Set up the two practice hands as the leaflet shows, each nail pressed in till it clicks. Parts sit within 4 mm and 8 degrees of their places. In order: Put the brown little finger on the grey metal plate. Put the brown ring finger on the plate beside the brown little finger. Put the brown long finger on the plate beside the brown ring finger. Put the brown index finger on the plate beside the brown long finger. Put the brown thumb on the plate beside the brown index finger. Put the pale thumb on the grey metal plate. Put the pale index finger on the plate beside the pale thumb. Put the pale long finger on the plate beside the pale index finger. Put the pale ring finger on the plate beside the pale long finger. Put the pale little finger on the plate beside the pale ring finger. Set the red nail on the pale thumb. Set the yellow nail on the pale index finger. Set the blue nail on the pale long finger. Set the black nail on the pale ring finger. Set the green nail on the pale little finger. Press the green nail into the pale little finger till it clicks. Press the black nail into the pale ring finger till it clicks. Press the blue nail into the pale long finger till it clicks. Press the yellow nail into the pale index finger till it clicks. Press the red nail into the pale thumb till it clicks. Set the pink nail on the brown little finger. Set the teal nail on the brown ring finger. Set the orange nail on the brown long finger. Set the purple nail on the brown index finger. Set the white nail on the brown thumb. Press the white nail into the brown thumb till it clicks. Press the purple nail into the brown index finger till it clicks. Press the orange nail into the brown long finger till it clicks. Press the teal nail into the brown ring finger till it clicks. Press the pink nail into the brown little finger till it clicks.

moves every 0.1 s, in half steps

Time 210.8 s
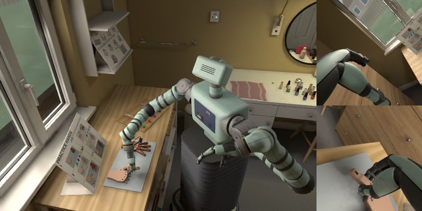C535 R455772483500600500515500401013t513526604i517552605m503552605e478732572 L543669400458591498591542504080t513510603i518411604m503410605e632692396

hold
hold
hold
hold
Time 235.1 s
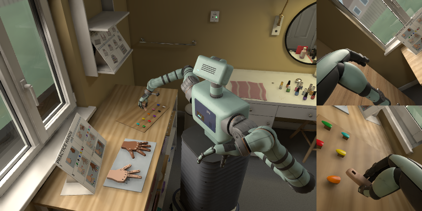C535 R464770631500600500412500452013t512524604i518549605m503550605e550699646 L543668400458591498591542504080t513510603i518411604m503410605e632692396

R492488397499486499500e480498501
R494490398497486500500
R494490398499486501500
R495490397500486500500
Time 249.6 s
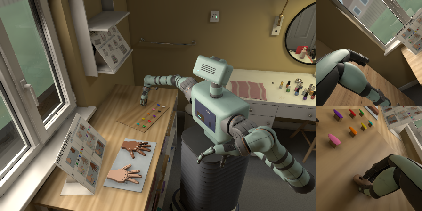C535 R464780659500600500446500416011t512526604i518549606m503551605e529715640 L543668400458591498591542504080t513510603i518411604m503410605e632692396

R500466497
R499456480
R499452462
R497460434
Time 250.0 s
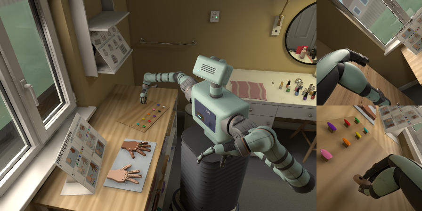C535 R463771653500600500446500416011t512526604i518549606m503551605e535710643 L543668401458591498591542504080t513510603i518411604m503410605e632692396

R494472407
R494482396
R493488393
R492490391
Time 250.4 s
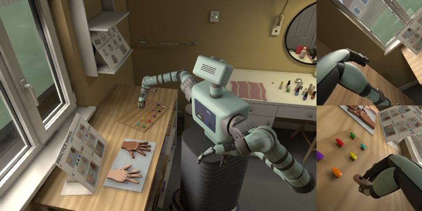C535 R462768630500600501446501416011t512526604i518549606m503551605e541707644 L543668400458591498591542504080t513510603i518411604m503410605e632692396

R492490391
R493492393e487488502
R492492391e479484503
R493492390
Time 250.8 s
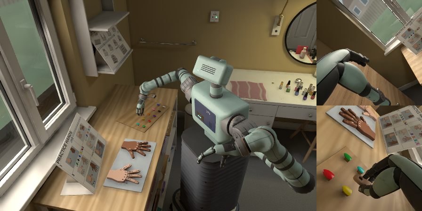C535 R460767605500600501446501416011t512526604i518549606m503551605e538704645 L543668400458591498591542504080t513510603i518411604m503410605e632692396

R493492390
R492494391499502501500
R492496391
R493494393
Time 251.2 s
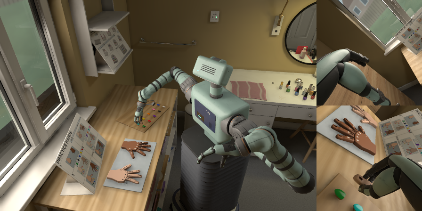C535 R458767581500600501445501416011t512526604i518549606m503551605e526700643 L543668400458591498591542504080t513510603i518411604m503410605e632692396

R493494393e428506476
R492496391e433532470
R492496391e435550461
R492496391e438562453
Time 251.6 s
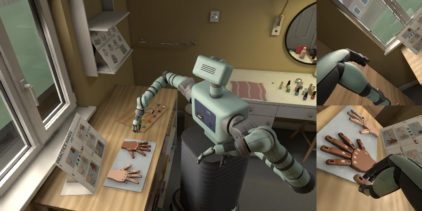C535 R457767557500600501445501416011t512526604i518549606m503551605e511706637 L543668400458591498591542504080t513510603i518411604m503410605e632692396

R491496393e440570444
R492498391e441572434
R492498391e443570426
R492498391
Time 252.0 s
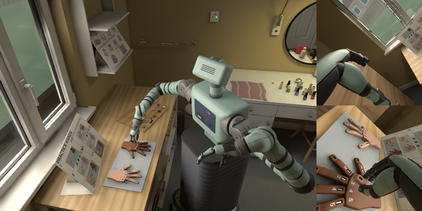C535 R455767533500600500445501416011t512526604i518549606m503551605e498721622 L543669400458591498591542504080t513510603i518411604m503410605e632692396

R493500393
R495500394
R495502394
R494502396
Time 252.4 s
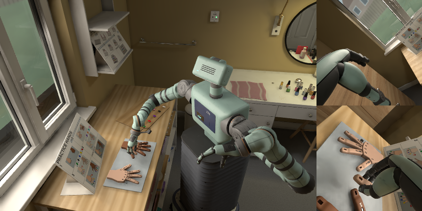C535 R453768509500600501445501416011t512526604i518549606m503551605e487732601 L543668400458591498591542504080t513510603i518411604m503410605e632692396

R494504396499502501500
R492504394
R494504396
R494506396t501511497
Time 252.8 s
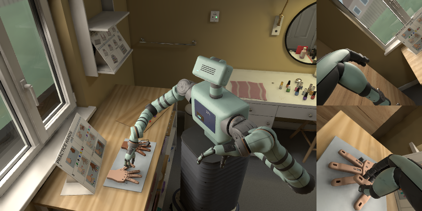C535 R451770485500600501445501417011t512526604i518549606m503551605e482736578 L543669400458591498591542504080t513510603i518411604m503410605e632692396

R494506398
R495504412
R496504429
R497502449
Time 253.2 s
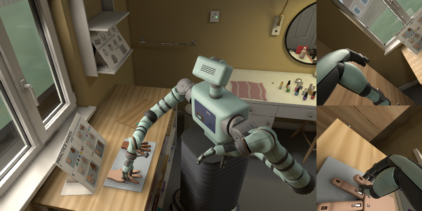C535 R450771466500600501445501417011t512526604i518549606m503551605e481735558 L543669400458591498591542504080t513510603i518411604m503410605e632692396

R497500468
R498498485
hold
hold
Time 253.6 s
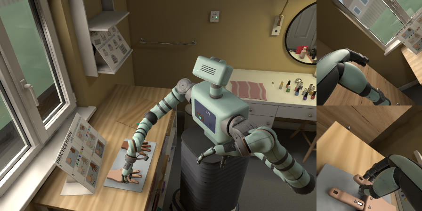C535 R450772462500600500445500417011t512526604i518549606m503551605e481734553 L543669400458591498591542504080t513510603i518411604m503410605e632692396

hold
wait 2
R500498506
hold
hold
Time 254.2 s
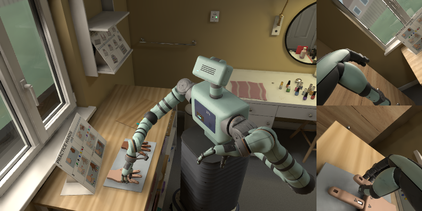C535 R450772462500600500445500417011t512526604i518549606m503551605e481734554 L543669400458591498591542504080t513510603i518411604m503410605e632692396

hold
R501500501500502500500
R501504501500506500500
R501506501500506500500
R503506500500506500500
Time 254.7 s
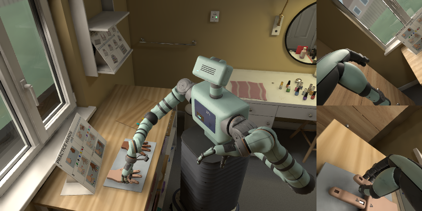C535 R450773462500600500442500419011t512526604i518549606m503551605e482735553 L543669400458591498591542504080t513510603i518411604m503410605e632692396

R503506500500506500500
R501508501
R501512501
R502514504500502500500
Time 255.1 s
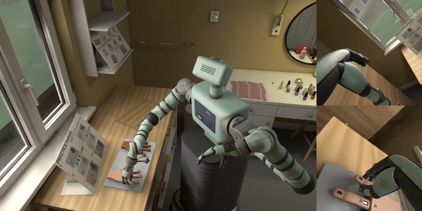C535 R450776462500600500440500420011t512526604i518549606m503551605e483736552 L543669400458591498591542504080t513510603i518411604m503410605e632692396

R502512504
R501510501499504501500
R500508500499506501500
R500506503500506500500
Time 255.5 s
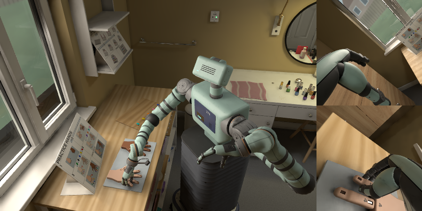C535 R450779462499600500437500422011t512526604i518549606m503550605e484737552 L543669400458591498591542504080t513510603i518411604m503410605e632692396

R500506503
R499506501500502500500
R500502503500502500500
hold
